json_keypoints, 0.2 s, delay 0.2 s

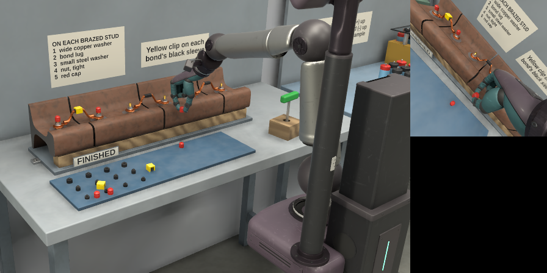R 546 87 931, 0 0 -100, 96 28 0, 4, tips 15 33 124, 16 59 125, 7 45 64, -10 42 58, -22 41 52. Base. Camera -711 1003 1539, 71 -57 -41, -61 -79 4
{"arm": {"points": [546.2, 86.9, 1050.8, 534.7, 83.5, 930.8, 557.4, 90.0, 930.7], "thumb": [15.4, 33.3, 123.9], "index": [16.3, 59.1, 125.2], "middle": [6.5, 44.8, 64.3], "ring": [-10.3, 41.6, 57.7], "little": [-21.6, 41.2, 52.0]}, "base": [0.0, 0.0, 0.000]}

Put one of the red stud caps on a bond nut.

{"arm": {"points": [629.0, 149.8, 1086.8, 619.6, 146.0, 966.8, 638.1, 154.7, 966.8], "thumb": [16.2, 39.7, 122.1], "index": [16.8, 53.5, 122.9], "middle": [6.5, 44.8, 64.1], "ring": [-10.4, 41.7, 57.6], "little": [-21.2, 41.3, 51.9]}, "base": [-0.2, 0.0, 0.000]}
